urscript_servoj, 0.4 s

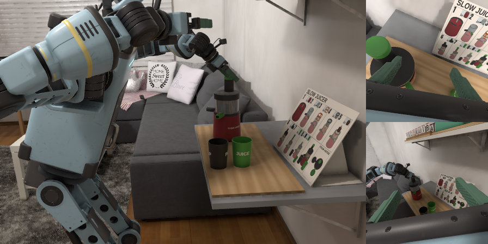R joints 100 112 -49 136 -11 34 -55, 330 -274 1316, 54 84 -7, 84 -54 8, 110. L joints 114 66 -87 122 -127 78 71, 544 335 1067, 67 14 -73, 20 -98 0, 98. Torso joints 451. Base. Camera 286 -1223 1356, 2 95 -30, 100 -4 -4
servoj([1.7503, 1.9469, -0.8636, 2.3795, -0.1896, 0.5928, -0.9577]) # right
rq_move(0) # right
servoj([1.9853, 1.1568, -1.5218, 2.1376, -2.2105, 1.3636, 1.2405]) # left
rq_move(28) # left
set_torso([0.451])
set_base([0.000, 0.000, 0.0000])

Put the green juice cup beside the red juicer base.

servoj([1.7517, 1.9475, -0.8562, 2.3780, -0.1887, 0.5947, -0.9532]) # right
servoj([1.9024, 0.9845, -1.5977, 2.1733, -2.3312, 1.3357, 1.3555]) # left
set_torso([0.450])
